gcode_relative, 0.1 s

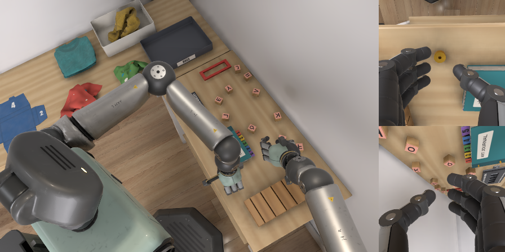R 574 -139 972, 39 55 -74, -82 57 -2, 16, tips 0 -18 145, 23 16 146, 0 16 146, -23 16 147. L 398 -81 854, 0 0 -100, 42 91 0, 30, tips 0 25 145, 23 -23 146, 0 -23 146, -23 -23 146. Base. Camera 191 -289 1892, 24 41 -88, 68 -72 -15

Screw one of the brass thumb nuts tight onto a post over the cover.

T2 G91 G1 X-0.6 Y-0.3 Z-1.0 A0.1 B0.0 C0.3 S30.6
